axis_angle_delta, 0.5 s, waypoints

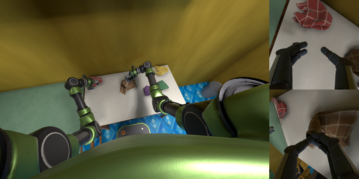R 590 -40 102, 2 55 -83, 7 -83 -55, 0, tips 0 -8 144, 12 2 146, -12 0 145. L 573 276 117, 29 -4 -96, 35 -93 14, 36, tips 0 27 146, 12 -26 146, -12 -26 147. Base. Head -11 63. Camera 96 -11 853, 44 -9 -89, -19 -98 0

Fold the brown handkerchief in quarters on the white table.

right position: 0.5 -4.9 -3.6; rotation: 0.88 -0.22 -0.43 6.7; thumb: 0.0 2.2 -1.3; index: 0.0 -1.8 -1.0; middle: 0.0 -1.4 -0.8
left position: 0.0 0.1 0.0; gripper: 3.7; thumb: 0.0 0.0 0.0; index: 0.0 -0.1 0.0; middle: 0.0 0.0 0.0
base: 0.0 0.0 0.0
head: -0.1 0.0
